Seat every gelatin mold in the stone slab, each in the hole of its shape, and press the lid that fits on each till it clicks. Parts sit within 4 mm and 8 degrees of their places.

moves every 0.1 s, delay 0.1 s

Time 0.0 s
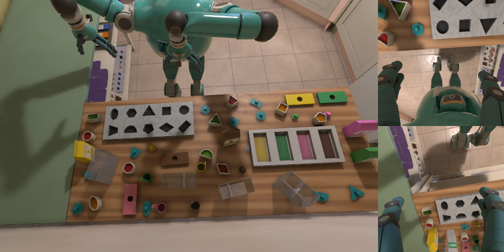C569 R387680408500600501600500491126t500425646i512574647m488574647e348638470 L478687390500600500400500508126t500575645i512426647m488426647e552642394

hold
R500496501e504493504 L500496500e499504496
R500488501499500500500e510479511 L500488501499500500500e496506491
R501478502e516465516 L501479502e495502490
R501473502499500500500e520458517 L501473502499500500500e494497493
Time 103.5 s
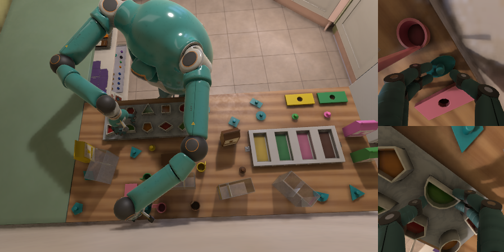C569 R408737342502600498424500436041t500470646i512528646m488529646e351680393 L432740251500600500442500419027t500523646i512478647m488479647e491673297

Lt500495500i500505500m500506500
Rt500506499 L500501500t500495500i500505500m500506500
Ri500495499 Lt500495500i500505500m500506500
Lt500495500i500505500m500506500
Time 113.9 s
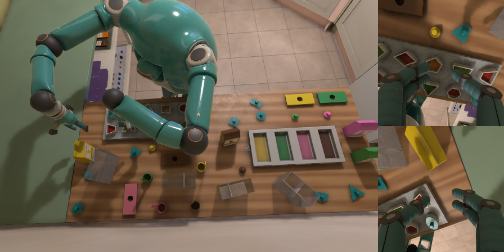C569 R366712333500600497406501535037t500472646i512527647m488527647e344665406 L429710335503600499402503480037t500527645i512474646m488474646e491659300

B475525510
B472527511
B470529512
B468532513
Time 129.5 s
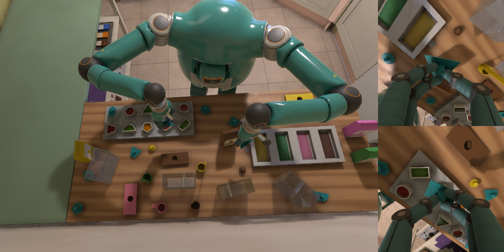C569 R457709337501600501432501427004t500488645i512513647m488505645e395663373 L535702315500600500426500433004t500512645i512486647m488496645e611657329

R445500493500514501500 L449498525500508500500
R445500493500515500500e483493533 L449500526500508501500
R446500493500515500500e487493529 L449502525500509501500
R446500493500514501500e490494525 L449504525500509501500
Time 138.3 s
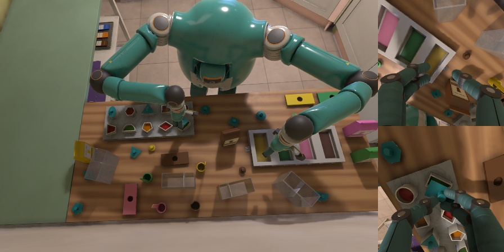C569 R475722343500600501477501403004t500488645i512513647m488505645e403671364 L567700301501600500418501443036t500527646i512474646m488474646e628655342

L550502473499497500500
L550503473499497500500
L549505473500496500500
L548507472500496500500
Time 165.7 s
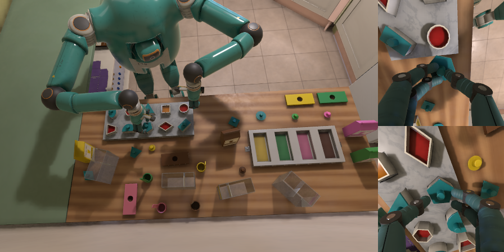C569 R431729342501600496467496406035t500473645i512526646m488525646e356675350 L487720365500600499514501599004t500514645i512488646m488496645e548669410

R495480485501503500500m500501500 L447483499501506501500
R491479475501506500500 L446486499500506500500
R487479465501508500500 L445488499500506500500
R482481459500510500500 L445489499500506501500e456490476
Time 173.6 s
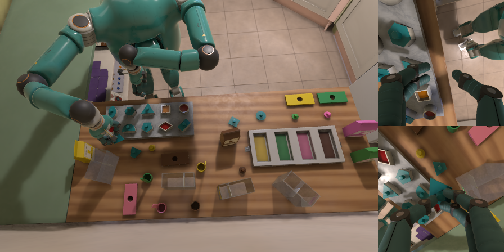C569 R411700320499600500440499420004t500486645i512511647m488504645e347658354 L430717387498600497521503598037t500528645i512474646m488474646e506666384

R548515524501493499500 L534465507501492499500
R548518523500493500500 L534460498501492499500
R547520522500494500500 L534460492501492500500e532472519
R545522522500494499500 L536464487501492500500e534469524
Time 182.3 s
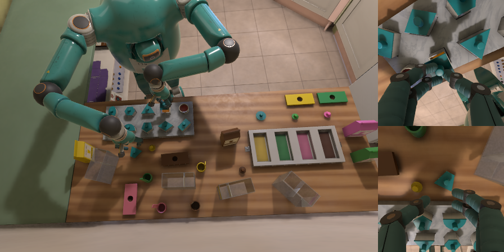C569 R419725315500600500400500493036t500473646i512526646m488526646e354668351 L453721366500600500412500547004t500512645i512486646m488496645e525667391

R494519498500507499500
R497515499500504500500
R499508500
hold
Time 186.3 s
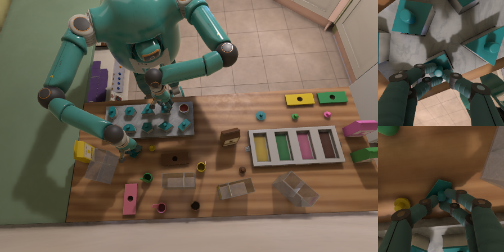C569 R416739314500600500400500502003t500488645i512514646m488504645e352676351 L453731367502600496412504548003t500510644i512484646m488496645e524672391

R500476503500490500500 Lt500504500i500496500m500495500
R499480504501485501500 Lt500509500i500492500m500487501
R498484505501482501500 L500499500t500513501i500489500m500482501
R498485505500482500500 L500498500t500512501i500492500m500484501
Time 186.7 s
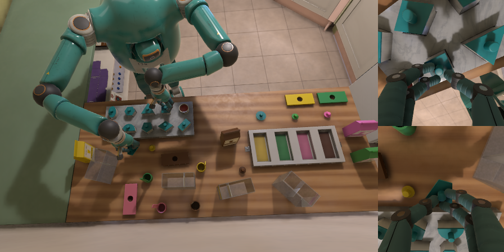C569 R416729315500600500401500488003t500488645i512514646m488504645e351671352 L453730367503600496412504548012t500515644i512480646m488491645e524672391

R497487506500482500500 L500494500t500508501i500497500m500489501
R497488506500481500500 L501490500t500504501
R496488506500481500500 L503485499
R495487507500481500500 L506483499
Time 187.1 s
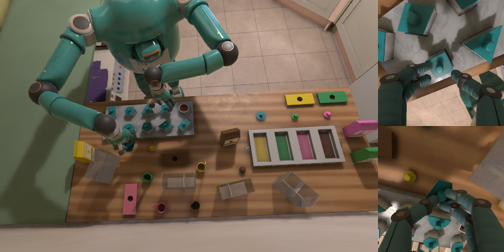C569 R415723317500600500408500461003t500488645i512514646m488504645e349668352 L453727367503600496412504547035t500526645i512473646m488475646e524670391

R492485509500481500500 L516482498t500501500
R490484511501481500500 L527482497
R489485511501481500500 L538483496
R488487511500482500500e486490507 L546485496
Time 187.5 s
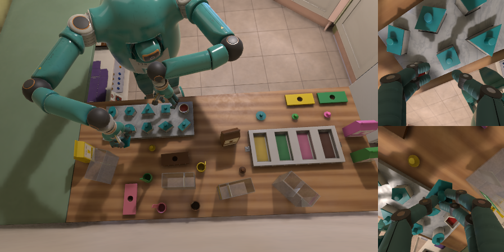C569 R411716321500600500423500437003t500488645i512514646m488504645e345665354 L460719366502600496412504547037t500528645i512473646m488474646e529666394

R487489511500482500500 L552487495
R487491512500481500500 L553488494501500500500e534490530
R486493511500481501500 L554491495
R485495511501481501500 L554492495
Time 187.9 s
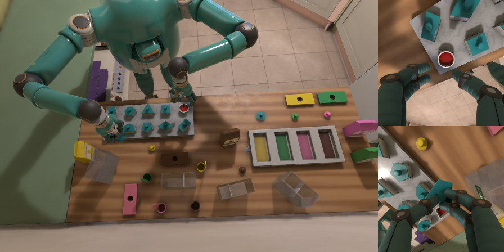C569 R406711326501600500443500418003t500488645i512514646m488504645e338661357 L481713364502600497412503548037t500528645i512473646m488474646e544662406

R483496513501482500500 L554494495
R482498514500482500500 L555497494501499500500
R482501513500481500500 L555501494
R484503512500481500500 L554504494501499500500
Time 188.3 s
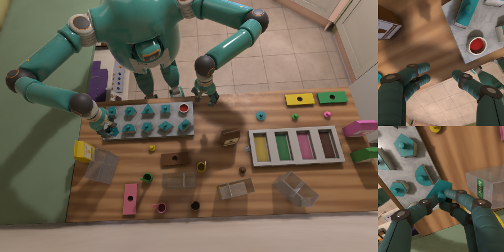C569 R399709331500600500468500405003t500488645i512514646m488504645e331660361 L505710362501600497412502547037t500528645i512473646m488474646e554660419

R485505510501481500500 L554507494501499500500
R487507509501481500500 L554510494501499500500
R488508508500482500500 L554512494
R489509507500482500500t500503499i500494498 L553513495501500500500e506501513
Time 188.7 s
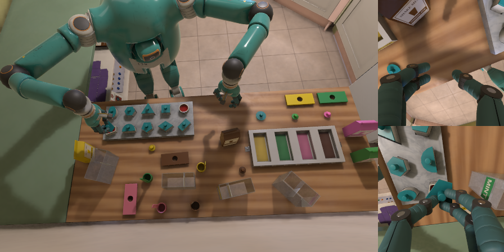C569 R392711335500600500496500400003t500488645i512514646m488504645e324660366 L528713360500600499411501546037t500528645i512473646m488474646e560661429

R490510507500482500500 L553514495
R491512507500482500500 L552515494
R492514505500485500500 L550518495
R494514504500488500500 L547518495
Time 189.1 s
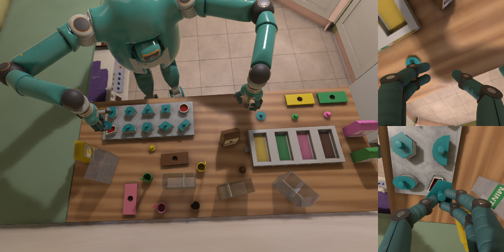C569 R388716338500600500523500403003t500488645i512514646m488504645e320660369 L551719358500600500411500546037t500528645i512473646m488474646e561663433

R496514503500492500500 L540518496
R497513502500495500500 L531517497
R499508501 L519516498
R500503500 L510513498
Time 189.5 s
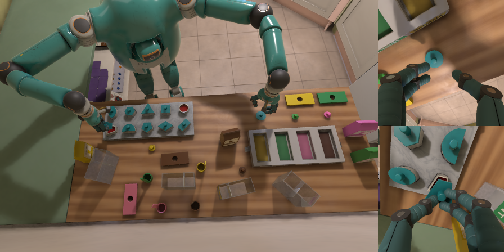C569 R385721340500600500536500407003t500488645i512514646m488504645e318662371 L569727357500600500411500546037t500528645i512473646m488474646e561667432

L504508499
hold
hold
hold
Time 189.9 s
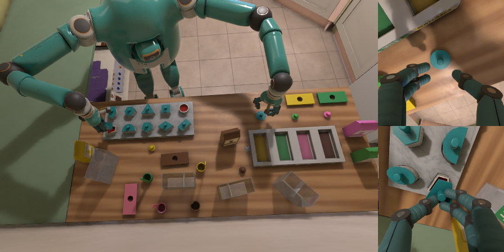C569 R385722340500600500537500407003t500488645i512514646m488504645e317662371 L571730357500600500411500546037t500528645i512473646m488474646e561669431

hold
hold
hold
R500501501
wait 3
R500504501499499499500 L500505499t500495500i500504500m500504500
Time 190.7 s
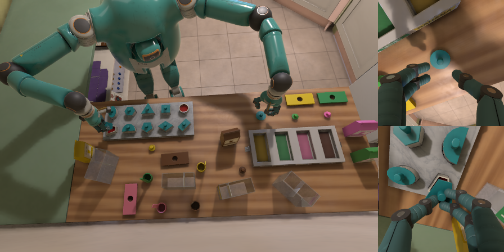C569 R385722340500600500536500407003t500488645i512514646m488504645e317662371 L571730357500600499411501546037t500528645i512473646m488474646e561669432

R500509501498499498500 L500511498501499500500
R499512501 L500516499m500504500
R499513500e497501502 L500517499500500501500t500495500i500504500m500504500
R500512500e498500501 L500516500t500496500m500504500
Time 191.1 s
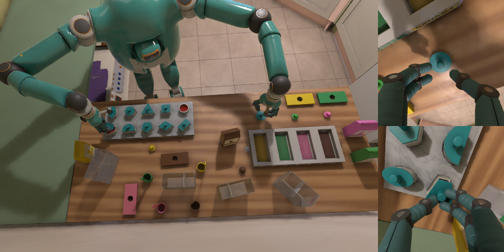C569 R385726340502600499537498407003t500488645i512514646m488504645e316663372 L571735356500600500411500545029t500523645i512477646m488478646e561670430

R500510500 L500513500500500500500t500496500i500504500m500504500
R500508500 L500508500t500496500i500504500m500504500
R500508500 L500505500t500496500m500504500
R500509500 L500502500t500496500i500504500m500504500
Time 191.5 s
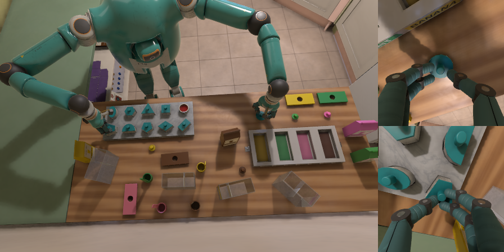C569 R385730340502600498537498407003t500488645i512514646m488504645e316664372 L571740356500600500411500545019t500518645i512481646m488482646e560673430

R500510500 L500501500t500496500m500504500
R500511500 Lt500496500i500504500m500504500
R500513500500500500500 Lt500496500i500504500m500504500
Rt500504499i500496499 Lt500496500m500504500
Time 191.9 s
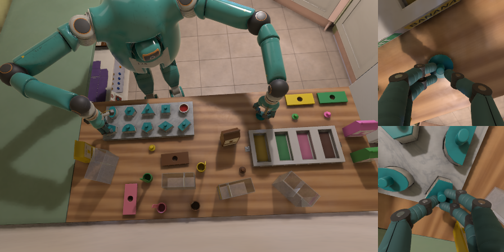C569 R385732341502600498537497407003t500489644i512514646m488504645e316665372 L571740356500600500411500545011t500513645i512485646m488487646e560673430

Lt500501500i500499500m500504500
R500512499 Lt500501500m500504500
Lm500504500
Lm500505500
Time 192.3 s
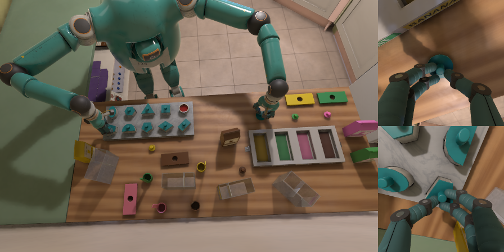C569 R385732341502600498537497407003t500489643i512514646m488504645e316665372 L571740356500600500411500545009t500513646i512484646m488491646e560673430

Lt500499500m500500499
L500499497t500495498i500503499m500502499
L500498496t500494498i500504499m500502499
hold
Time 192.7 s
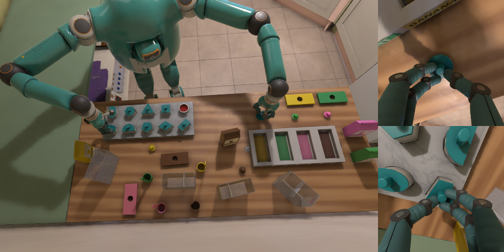C569 R385732341502600498537497407003t500489643i512514646m488504645e316665372 L571740356500600500411500545006t500512645i512484646m488494646e560673430

Li500505499
hold
Li500506498
R500508499t500502500i500498500 L500497499
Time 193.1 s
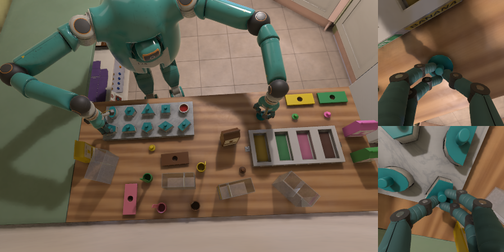C569 R385732341502600498537497407003t500489643i512514646m488504645e316665372 L571740356500600500411500545003t500510645i512485647m488496645e560673429

R500503499t500501500i500499500 L500492499
R500499499t500498500i500502500m500502500 L498484499
R500497499t500497500i500503500m500503500 L496477499
R500497500t500496500i500504500m500505500 L489473501
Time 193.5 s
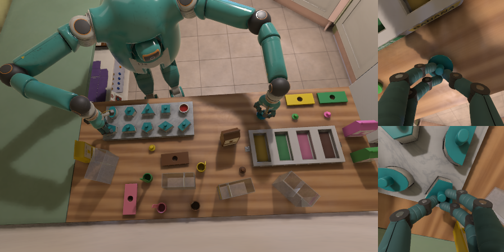C569 R385732340502600498537498407005t500487644i512515646m488504645e316665372 L571735356500600500411500545003t500510645i512485646m488496645e561672430

Rt500491500i500508500m500513501 L479472503
R500499501t500483501i500516500m500523501 L467472504500501500500
Ri500512500m500521501 L458473506
R500497500t500490501m500515501 L452475507
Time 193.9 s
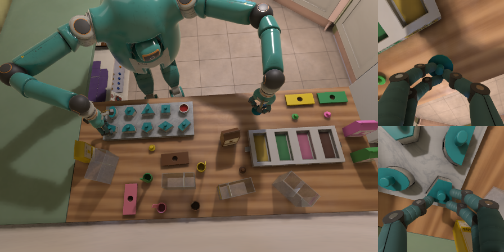C569 R385731340502600498537497407030t500475644i512526646m488520646e316665372 L560723357500600500411500546003t500510645i512485646m488496645e561666432

R500494500i500503501 L450478507500501501500e498488498
R500487499 L448482506500502501500e496489494
R500480498 L446486507501502501500
R501474494 L445489507501502500500
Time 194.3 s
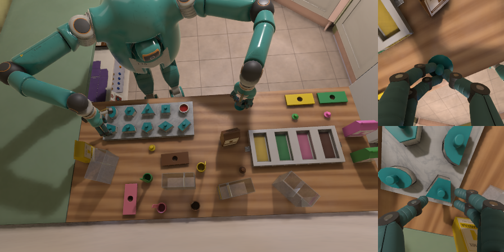C569 R385727340502600498537497407044t500469645i512531647m488530647e316663372 L538714359500600500412500548003t500510645i512485646m488496645e561661432

R502469487500501500500 L446488507500502500500
R504466478500502500500 L445490507500502501500
R506465470500503500500 L445493507
R507468466501503500500 L445498506
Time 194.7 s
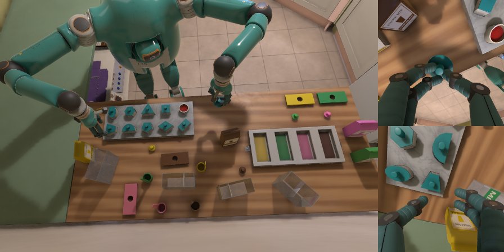C569 R387713333502600498535497406045t500469645i512531647m488530647e319660370 L514709362500600500413500550003t500510645i512485646m488496645e557660425

R507471465500503500500 L445503506500501501500
R506476467500503500500 L446509507e480502473
R505482472500504500500 L448513507500501500500
R504488478 L454516506
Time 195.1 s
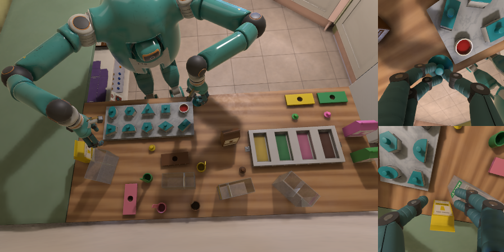C569 R390701319503600499531498405045t500469645i512531647m488530647e328658363 L491711365500600500414500551003t500510645i512485646m488496645e550660414

R503491484499502500500 L463519505
R502495490 L475519504
L486517502
L494511501
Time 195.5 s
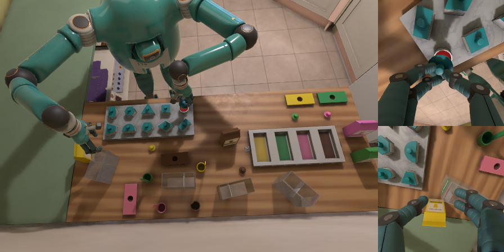C569 R391698313503600498528497404045t500469645i512531647m488530647e334658360 L477719366501600500414500551003t500510645i512485646m488496645e542664404

L498505501500501501500
hold
hold
hold
hold
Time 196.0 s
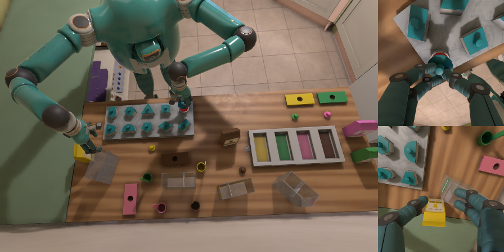C569 R391698313503600498528497404045t500469645i512531647m488530647e334658360 L476721367500600500415500552003t500510645i512485646m488496645e542666404

hold
L501501501
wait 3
L499505501499499499500
L499510501497499498500
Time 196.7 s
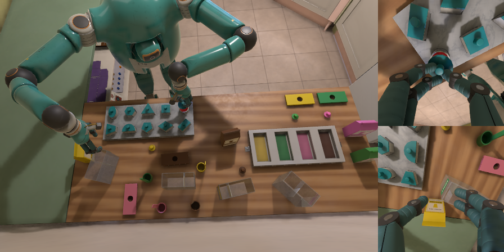C569 R391698313503600498528497404045t500469645i512531647m488530647e334658360 L476721367500600500414500552003t500510645i512485646m488496645e542666404

L499513501497500498500
L500514501
L500513500
L500510500
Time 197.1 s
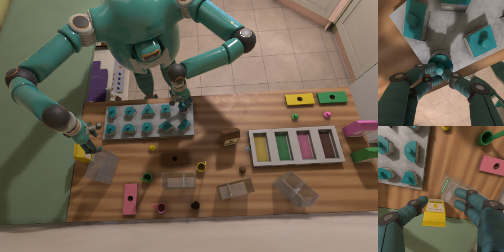C569 R391698313503600498528497404045t500469645i512531647m488530647e334658360 L476727367502600497414503551003t500510645i512485646m488496645e542668404

L500508500
L500508500t500498500i500507498
L500509500
L500509500
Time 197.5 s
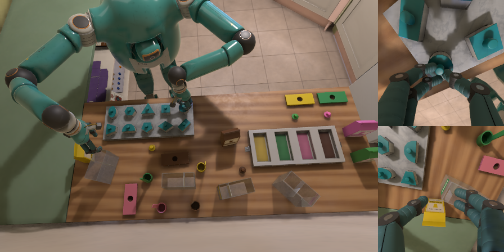C569 R391698313503600498528497404045t500469645i512531647m488530647e334658360 L476730367502600497414503552003t500511645i512485646m488496645e542671404

L500511500
L501513500
Lt500496499i500505499m500501500
hold
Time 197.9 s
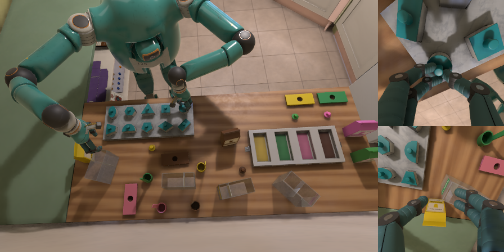C569 R391698313503600498528497404045t500469645i512531647m488530647e334658360 L475731367501600496414503552002t500509644i512484646m488496645e542672404

hold
hold
L502506499t500498500i500504500
L502501499t500499500i500502500
L502499499t500501500i500499500m500499500
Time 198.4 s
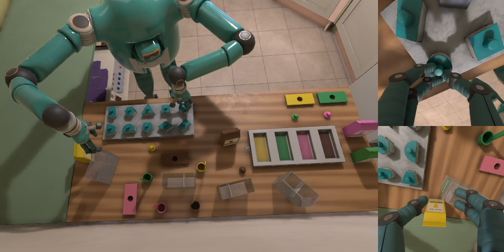C569 R391698313503600498528497404045t500469645i512531647m488530647e334658360 L475731367501600497414503552002t500509644i512484646m488497645e542672404

L501498500t500502500i500498500m500497500
Lt500503500i500496500m500496500
L500498500t500504499i500495499m500495500
Lt500513500i500488500m500482501
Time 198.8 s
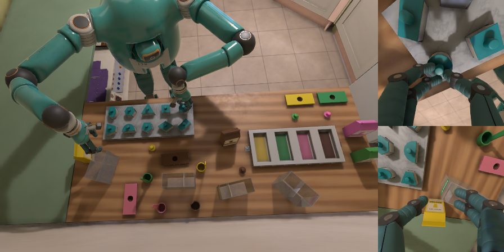C569 R391698313503600498528497404045t500469645i512531647m488530647e334658360 L476730367502600497414503552006t500512644i512482647m488495645e542671403

L500498500t500518501i500484500m500477501
L500495500i500489500m500480501
L500490500t500509501i500496501
L501483500t500504500i500501500
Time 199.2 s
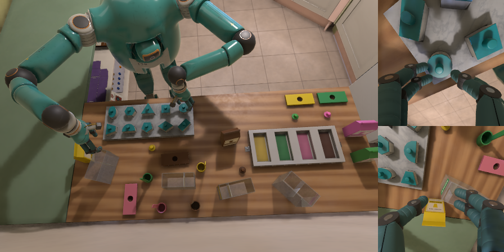C569 R391698313503600498528497404045t500469645i512531647m488530647e334658360 L476729367502600497414503552039t500527645i512468646m488475646e542670404

L503477501t500502500m500498500
L510472502
L518469504m500499500e512479513
L526467506
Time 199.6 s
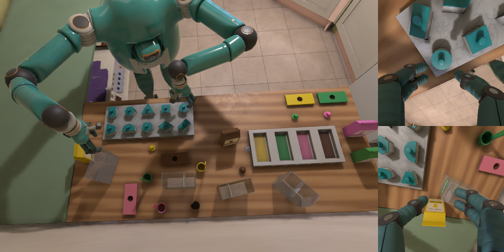C569 R391698313503600498528497404045t500469645i512531647m488530647e334658360 L478720368502600497414503552045t500531645i512469646m488470646e543665405

L532468509
L535470509
L534474508
L530479507
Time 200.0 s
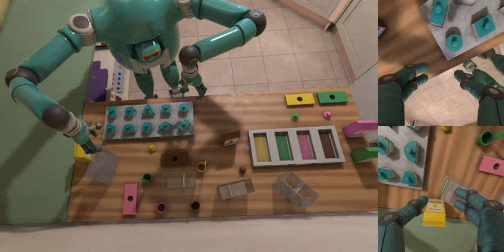C569 R391698313503600498528497404045t500469645i512531647m488530647e334658360 L490706371502600496414503552045t500531645i512469646m488470646e551657416

L524483506
L518487504
L512491502
L506496501
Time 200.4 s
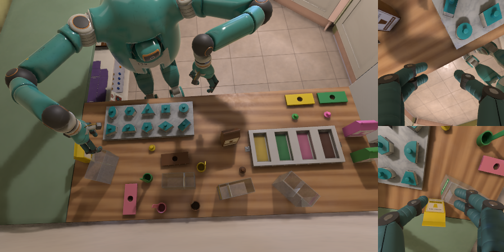C569 R391698313503600498528497404045t500469645i512531647m488530647e334658360 L501698374502600496414503552045t500531645i512469646m488469646e556654425

hold
hold
hold
hold
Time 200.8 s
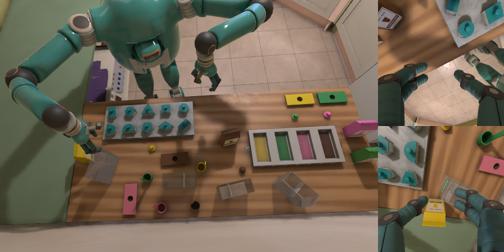C569 R391698313503600498528497404045t500469645i512531647m488530647e334658360 L503697374502600497414503552045t500531645i512469646m488469646e557653426

hold
hold
hold
hold
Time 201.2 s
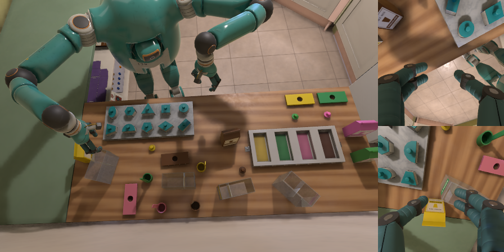C569 R391698313503600498528497404045t500469645i512531647m488530647e334658360 L502697374502600497414503552045t500531645i512469646m488469646e556653426

hold
hold
hold
hold
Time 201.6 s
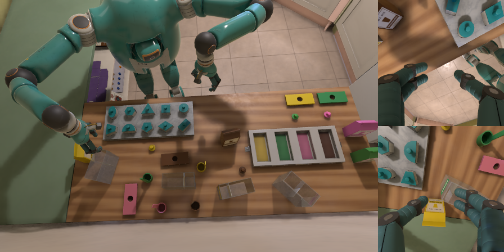C569 R391698313503600498528497404045t500469645i512531647m488530647e334658360 L502697374502600497414503552045t500531645i512469646m488469646e556653426

done
